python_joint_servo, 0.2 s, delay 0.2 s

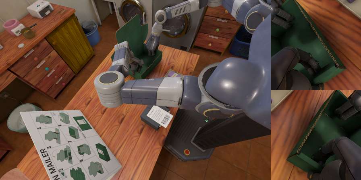R joints 32 81 -103 71 107 -60 -59, 515 -111 864, 1 -21 -98, -2 98 -21, 7, tips 16 36 124, 24 56 124, 6 59 123, -10 44 55, -22 41 51. L joints 29 87 -110 75 107 -56 -49, 509 112 873, 1 31 -95, -3 95 31, 21, tips 15 -33 123, 24 -68 125, 6 -70 124, -11 -42 58, -22 -41 53. Torso joints 596. Base. Camera 121 453 1550, 39 -31 -87, -75 -65 -10
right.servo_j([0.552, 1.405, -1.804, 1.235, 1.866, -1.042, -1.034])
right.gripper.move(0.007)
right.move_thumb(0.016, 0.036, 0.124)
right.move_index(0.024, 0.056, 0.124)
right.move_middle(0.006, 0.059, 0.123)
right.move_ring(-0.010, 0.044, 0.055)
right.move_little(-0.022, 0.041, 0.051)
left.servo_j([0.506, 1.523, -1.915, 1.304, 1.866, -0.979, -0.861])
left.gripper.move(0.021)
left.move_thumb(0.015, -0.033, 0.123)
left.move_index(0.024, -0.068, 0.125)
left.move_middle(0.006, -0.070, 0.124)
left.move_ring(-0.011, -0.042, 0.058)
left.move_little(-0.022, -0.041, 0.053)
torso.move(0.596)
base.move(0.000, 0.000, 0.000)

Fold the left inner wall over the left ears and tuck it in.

right.servo_j([0.551, 1.398, -1.804, 1.225, 1.870, -1.044, -1.042])
right.gripper.move(0.001)
right.move_thumb(0.018, 0.048, 0.120)
right.move_index(0.022, 0.049, 0.122)
right.move_middle(0.006, 0.060, 0.123)
right.move_ring(-0.010, 0.043, 0.056)
left.servo_j([0.538, 1.498, -1.903, 1.305, 1.875, -0.972, -0.901])
left.gripper.move(0.004)
left.move_thumb(0.018, -0.060, 0.112)
left.move_index(0.022, -0.055, 0.121)
left.move_middle(0.005, -0.057, 0.120)
left.move_ring(-0.011, -0.042, 0.057)
left.move_little(-0.022, -0.041, 0.052)
